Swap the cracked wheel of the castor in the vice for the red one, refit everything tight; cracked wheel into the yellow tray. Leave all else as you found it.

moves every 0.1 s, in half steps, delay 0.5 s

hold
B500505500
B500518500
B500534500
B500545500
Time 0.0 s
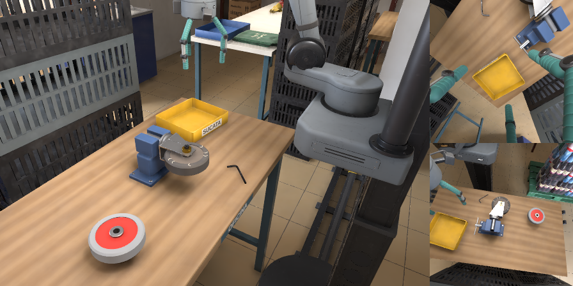C534 R490584492500600500449500414128e547500478

B500547501
B500539501
B499524500
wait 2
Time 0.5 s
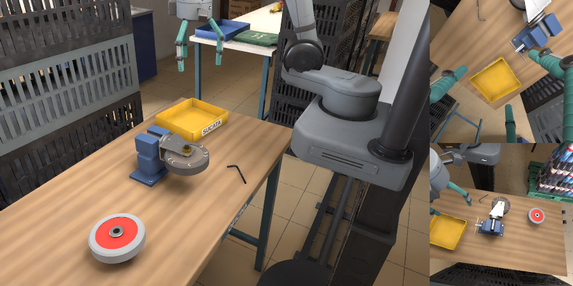C534 R484584481500600500449500414128e541500468

hold
hold
hold
hold
hold
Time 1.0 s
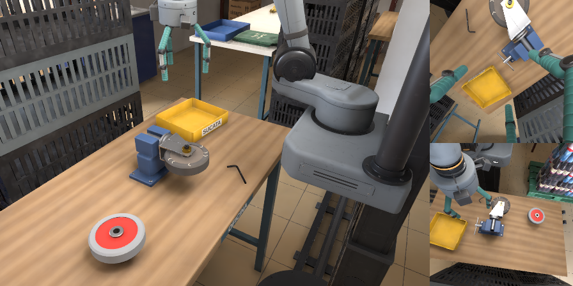C534 R478584471500600500449500414128e535500457

hold
hold
hold
R504510482500530500492
R506522462500562500480
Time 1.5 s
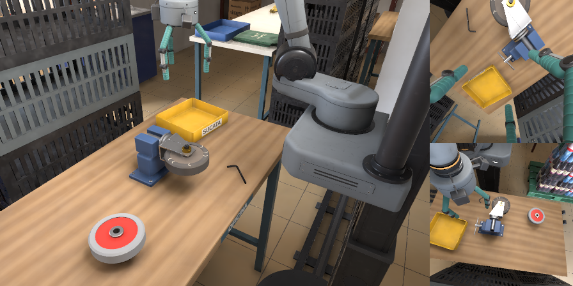C534 R478584471500600500449500414128e535500458

R508530445500584500500
R509534440500596500473
R510536439500600500500
R510534439500600500478
R510534439500600500500
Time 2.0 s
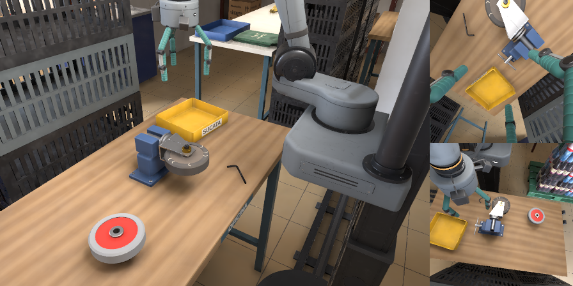C534 R479587467500600500431500428124e535500455

R509536437500602500484
R510536439500602500500
R510536439500600500480
R510542439500600500500
R509548440500598500488
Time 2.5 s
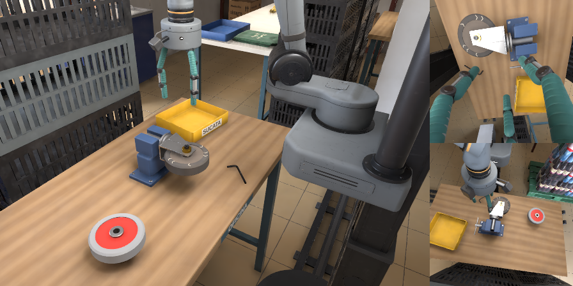C534 R481596451500600500401500512086e535499445

R508546448500584500500
R506538459500566500500
R506520478500538500500
R502506493
hold
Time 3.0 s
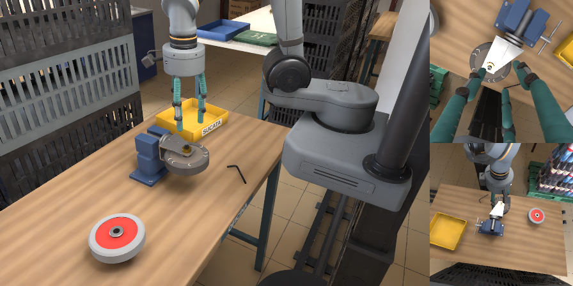C534 R484608434500600500452500587059e531499434

hold
R498502501500502500489
R498506501500506500477
R497508502500508500500
R497508502500508500469
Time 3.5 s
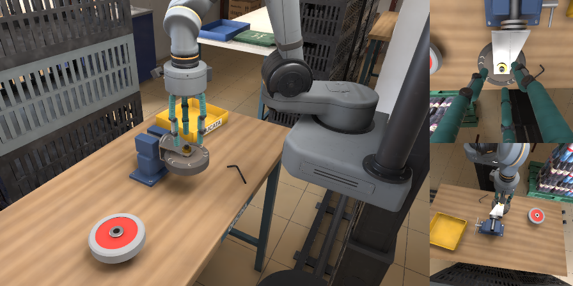C534 R485613428500600500481500598055e528499429

R497506502500506500500
R498508501500506500483
R498512501
R500516500
R500518500
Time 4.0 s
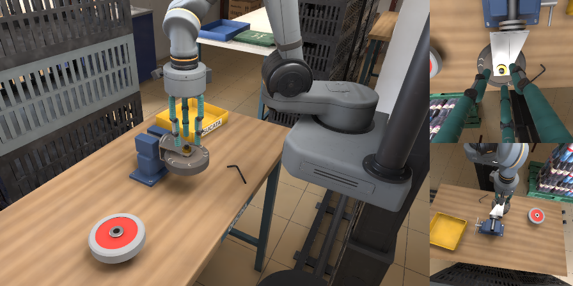C534 R484615429500600500486500599036e527499429

R501518502
R498516501
R498514501
hold
hold
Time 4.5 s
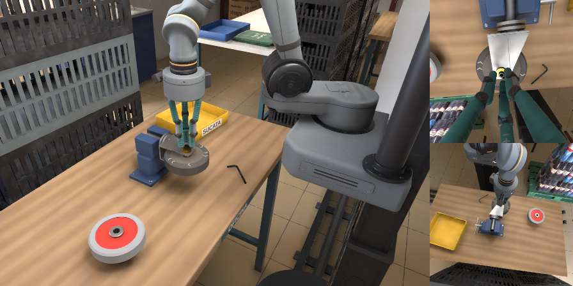C534 R484618429500600500489500599019e523500429

R500502500500502500491
R499498498500502500491
R499496498500500500491
R500496500500490500492
R500496500500450500500
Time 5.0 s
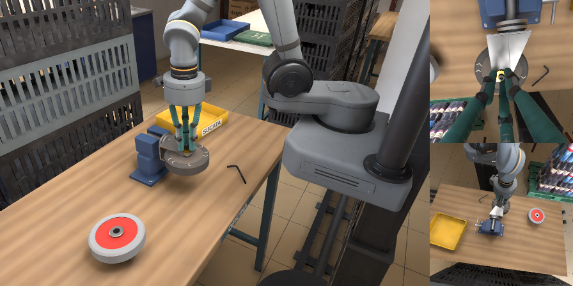C534 R484620429500600500489500599019e522501429

R499496498500408500500
R499496498500386500500
R500496500498382501500
R500496500498382501500
R499496498498384501500
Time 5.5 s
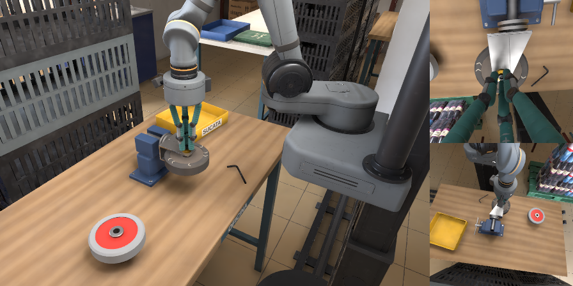C534 R484620429500600500474500597012e522501429

R499496498500384500500
R499496498500382500500
R499496498498384501500
R500496500497384500500
R499496498499382498500
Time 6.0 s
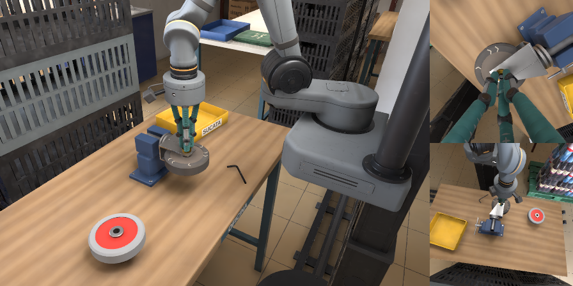C534 R484620429500600500402500522012e522501433

R499496498500382500500
R499496498498382501500
R499496498498382501500
R499496498500382500500
R499496498500384500500
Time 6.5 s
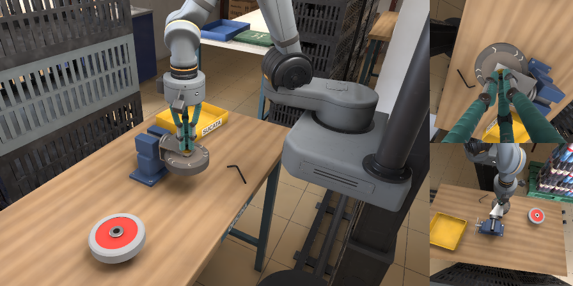C534 R484620429500600500437501422012e523502436

R499496498500382500500
R499496498500384500500
R499496498500384500500
R499496498500382500500
R499496498500382500500
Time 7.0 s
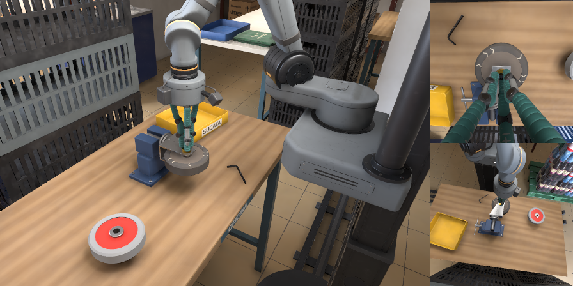C534 R484620429500600500541500409012e523502438

R499496498500384500500
R499496498500382500500
R499496498500382500500
R499496498500382500500
R499496498500392500510
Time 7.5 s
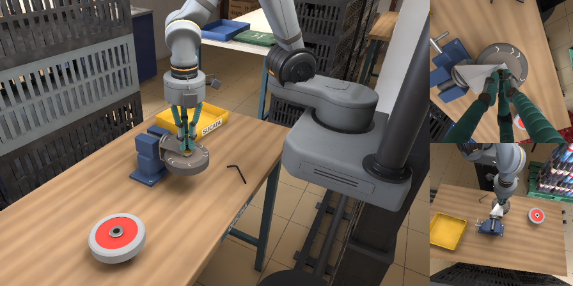C534 R484620429500600500600500496012e524503440

R499496498500432500500
hold
hold
hold
hold
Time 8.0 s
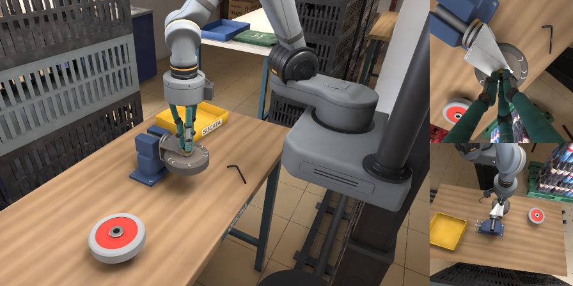C534 R484619429500600500551500586014e524504441

hold
hold
R501500502500546500500
R501500502500594500500
R500500500500612500500
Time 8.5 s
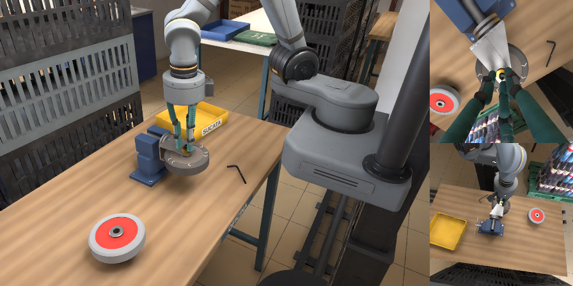C534 R484619429500600500541500591022e524504441

R499500498500612500500
R500500500500612500500
R500500500500612500500
R500500500500612500500
R500500500500612500500
R500502500500612500500
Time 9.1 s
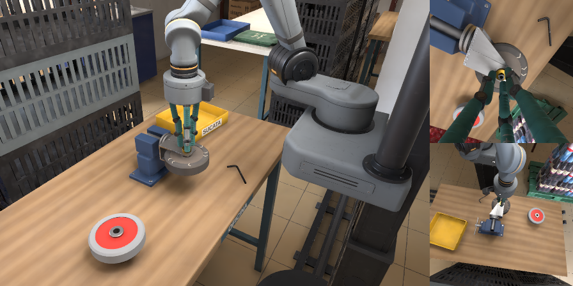C534 R484619429500600500588500547022e524504441

R500502500500612500500
R500500500500612500500
R500498500500612500500
R500500500500612500500
R500500500500612500500e500500497
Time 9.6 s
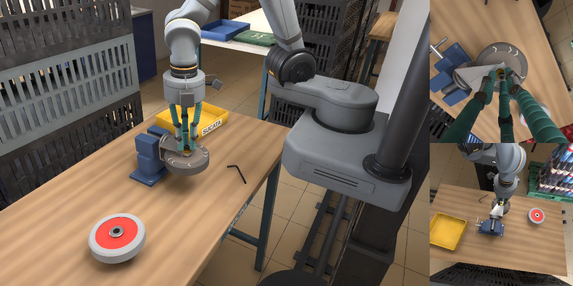C534 R484619429500600500584500446022e524503439

R500500500500612500500
R500500500500612500500
R500500500502612499500
R500500500502612499500
R500500500501612502500
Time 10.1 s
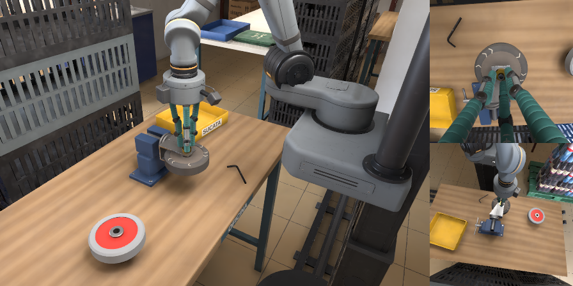C534 R484619429500600500495500400022e523502438

R500500500501612502500
R500500500500612500500
R499500498500612500500
R500502500502612499500
R500502500502612499500
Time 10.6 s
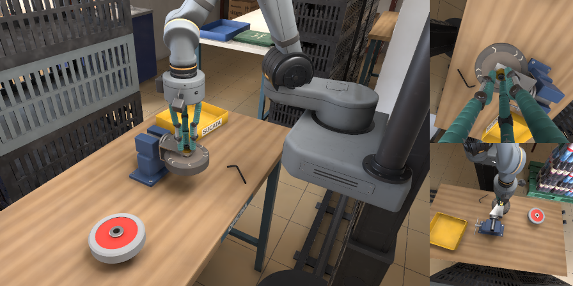C534 R484619429500600500410500456022e523502435

R500500500502612499500
R500500500500604500485
R500500500501566502500e500498497
hold
hold
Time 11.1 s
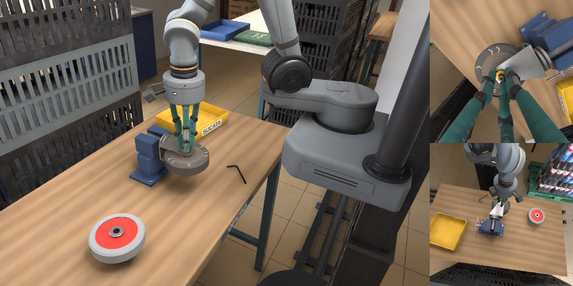C534 R484620429500600500417500556022e522501432

hold
hold
R499498498500500500500
hold
hold
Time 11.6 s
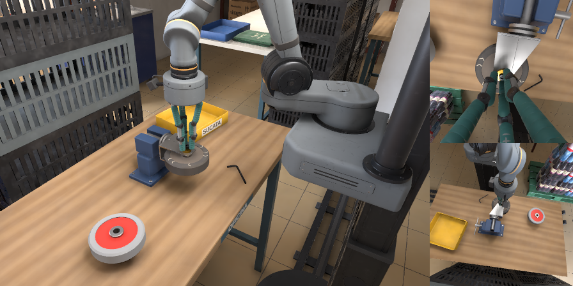C534 R484620429500600500465500594013e522501431

hold
R499498498500452500500
R499498498500404500500
R499498498500386500500
R499498498500386500500
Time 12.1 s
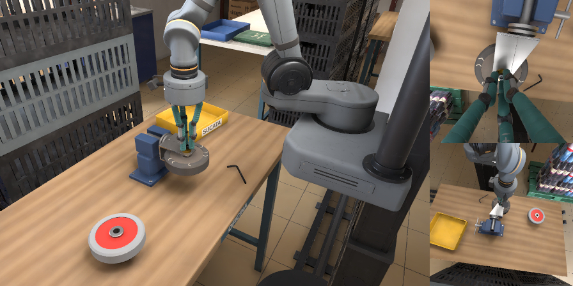C534 R484620429500600500465500594012e522501430

R499498498500388500500
R499498498499386498500
R499498498499386498500
R499498498498386501500
R499498498498386501500
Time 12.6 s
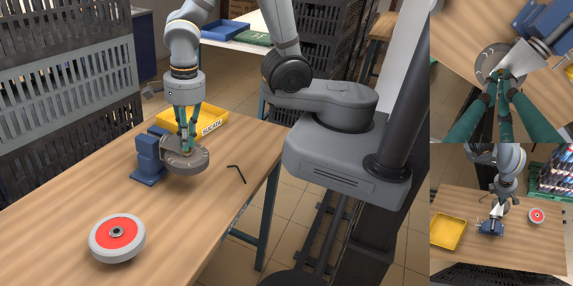C534 R484620429500600501409500542012e523501433

R499498498500388500500
R499498498500388500500
R499498498499386498500
R499498498499388498500
R499498498500388500500
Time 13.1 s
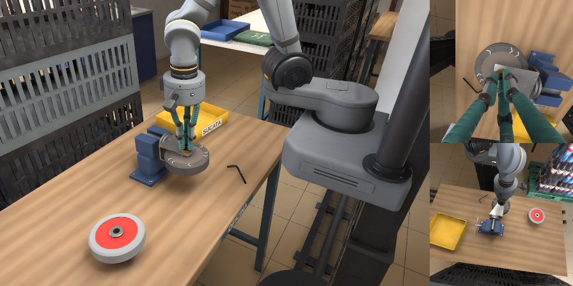C534 R484620429500600500420500440012e523502436

R499498498498386501500
R499498498498386501500
R499498498500386500500
R499498498500386500500
R499498498500388500500
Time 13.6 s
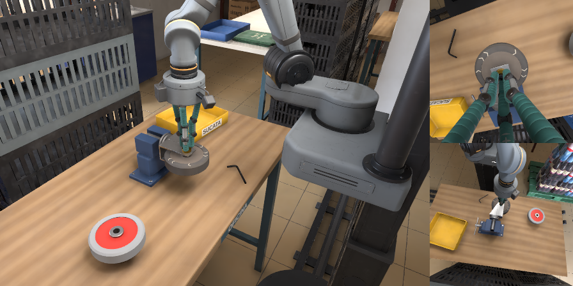C534 R484620429500600500513500401012e523502438

R499498498500388500500
R499498498500386500500
R499498498500386500500
R499498498500386500500
R499498498500386500500
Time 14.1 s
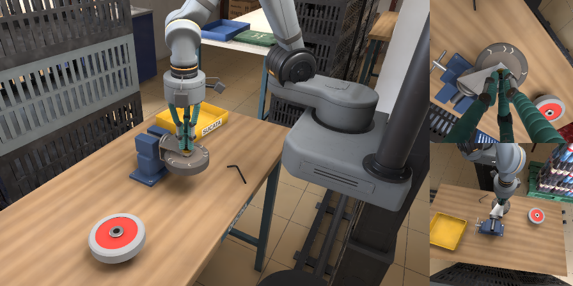C534 R484620429500600500593500464012e524503440

R499498498500388500500
R499498498500396500510
R499498498500432500500
hold
hold
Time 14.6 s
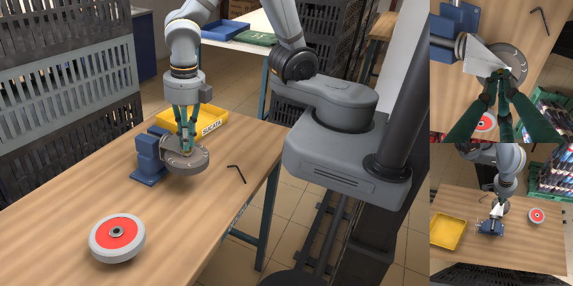C534 R484619429500600500576500565012e524504441

hold
hold
hold
hold
R501500502500546500500
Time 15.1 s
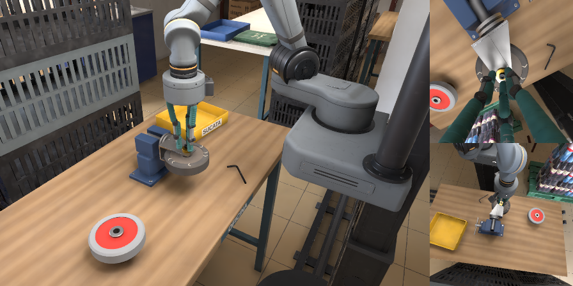C534 R484619429500600500535500594022e524504441

R501500502500594500500
R500500500500614500500
R499500498500614500500
R500500500500612500500
R500500500500614500500
R500500500500614500500
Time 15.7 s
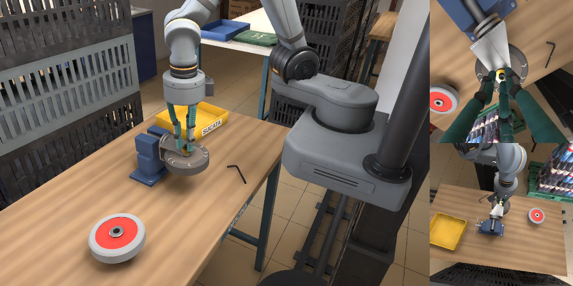C534 R484619429500600500556500583022e524504441

R500502500500612500500
R502502499500614500500
R500500500500614500500
R500500500500614500500
R500500500500612500500
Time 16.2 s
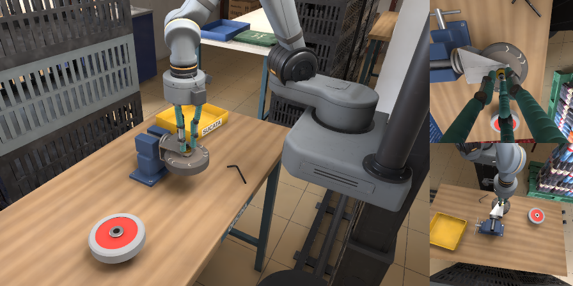C534 R484619429500600500600500490022e524503440

R500500500500614500500
R500500500502614499500
R500500500502612499500
R500500500501612502500
R500500500501614502500
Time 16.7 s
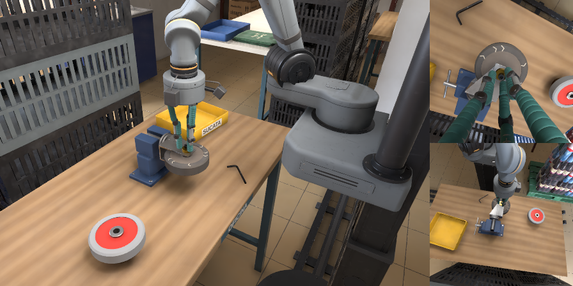C534 R484619429500600500539500408022e523502439

R500500500500614500500
R500500500500614500500e499500496
R500500500500612500500
R500500500500612500500
R500500500500614500500
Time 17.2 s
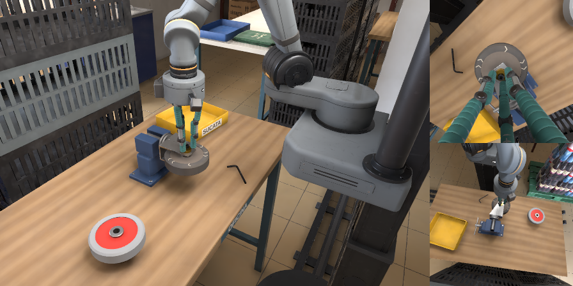C534 R484620429500600500439500421022e523502436

R499500498502614499500
R500500500502612499500
R500500500503614500500
R500500500501606502485
R500500500500566500500
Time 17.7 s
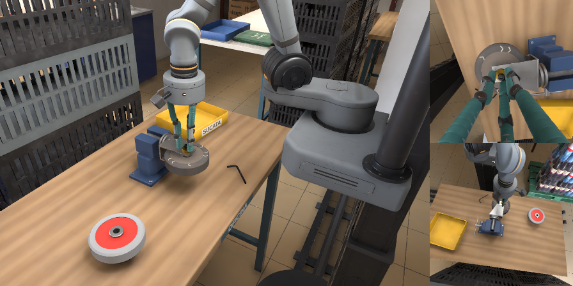C534 R484620429500600499401500516022e523501434

hold
hold
hold
hold
hold
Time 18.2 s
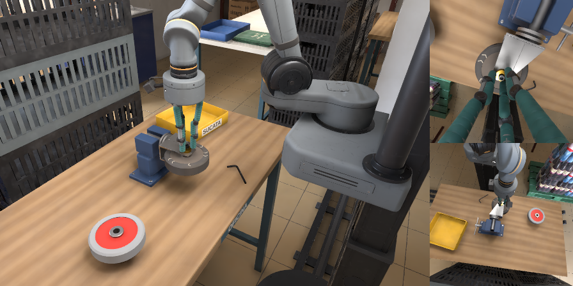C534 R484619429500600500461500592020e523501431

hold
hold
hold
R499500498500454500500
R499500498500406500500
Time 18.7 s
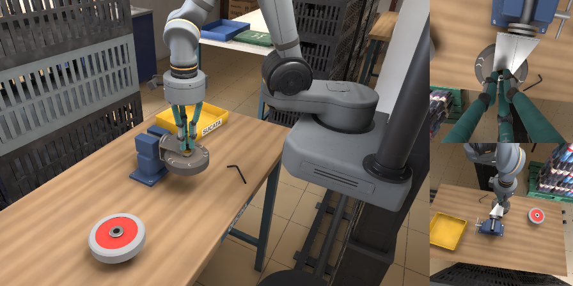C534 R484620429500600500464500593012e522501431

R499500498500388500500
R499500498500386500500
R499500498498388501500
R499500498498386501500
R499500498498386501500
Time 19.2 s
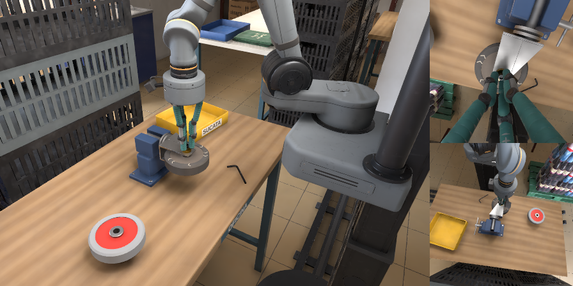C534 R484620429501600500435500576012e522501431

R499500498500388500500
R499500498500388500500
R499500498500388500500
R499500498500388500500
R500500500499388498500
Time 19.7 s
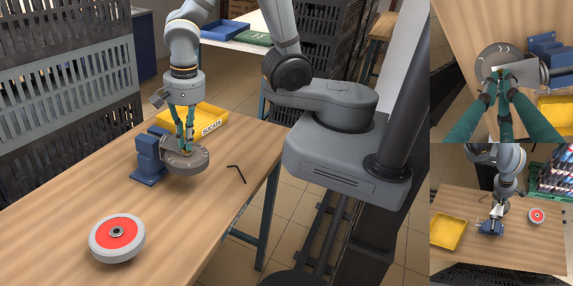C534 R484619429500600500402500480012e523501435

R500500500499388498500
R499500498500386500500
R499500498500386500500
R499500498499388498500
R499500498499388498500
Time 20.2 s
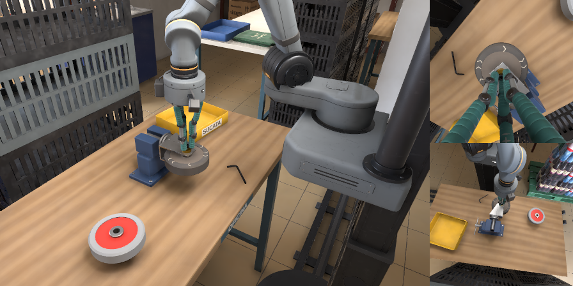C534 R484619429500600500470500405012e523502437

R499500498500386500500
R499500498500386500500
R499500498500388500500
R499500498500388500500
R499500498500386500500
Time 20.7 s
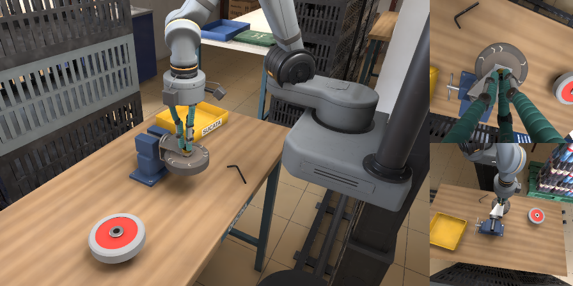C534 R484619429500600500569500427012e523503439

R499500498500388500500
R499500498500388500500
R499500498500386500500
R499500498500394500510
R499500498500434500500
